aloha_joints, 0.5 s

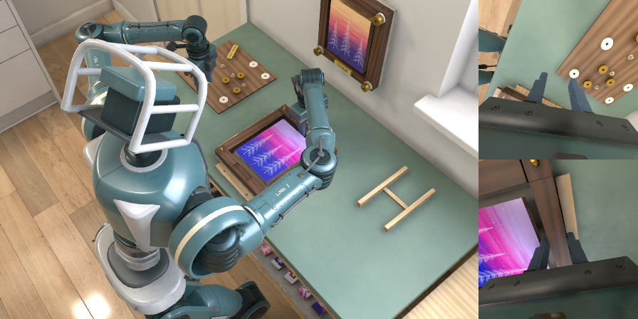R joints 82 -3 -87 52 -98 87 -36, 541 47 42, 0 1 -100, 100 2 0, 33. L joints 85 77 -78 121 93 -96 -22, 366 331 127, -1 -1 -100, 92 40 -1, 39. Torso joints 349. Base. Camera -142 -685 1261, 30 51 -81, 81 -59 -7
[1.486, 1.342, -1.368, 2.112, 1.625, -1.682, -0.386, 0.36, 1.437, -0.059, -1.522, 0.912, -1.703, 1.525, -0.621, 0.30, 0.349, 0.000, 0.000, 0.000]

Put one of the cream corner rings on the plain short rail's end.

[1.460, 1.208, -1.373, 1.890, 1.572, -1.669, -0.177, 0.36, 1.491, 0.016, -1.492, 1.034, -1.670, 1.585, -0.576, 0.30, 0.349, 0.000, 0.000, 0.000]
